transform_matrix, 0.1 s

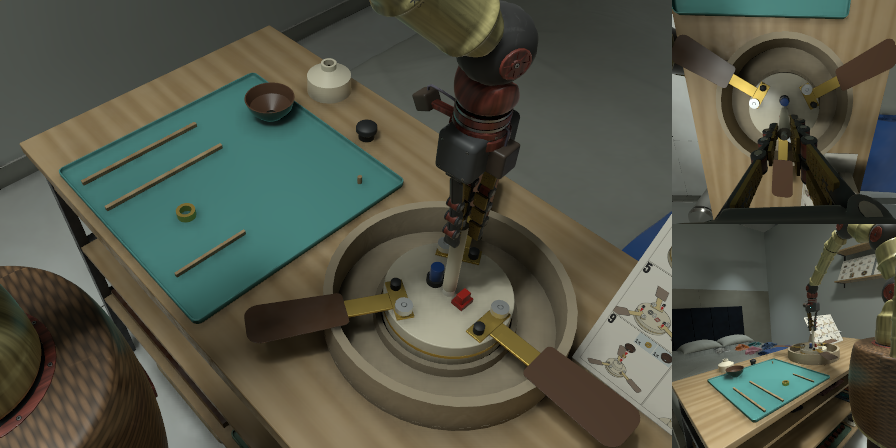R 617 -170 209, 0 0 -100, 99 14 0, 19. Base. Camera 135 -542 868, 40 54 -74, 79 -61 -1
matrix: -0.141 0.990 0.001 0.617 0.990 0.141 0.000 -0.170 0.000 0.001 -1.000 0.209; gripper: 0.019
base: 0.000 0.000 0.000

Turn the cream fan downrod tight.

matrix: 0.356 0.934 0.000 0.617 0.934 -0.356 0.000 -0.170 0.000 0.000 -1.000 0.209; gripper: 0.000
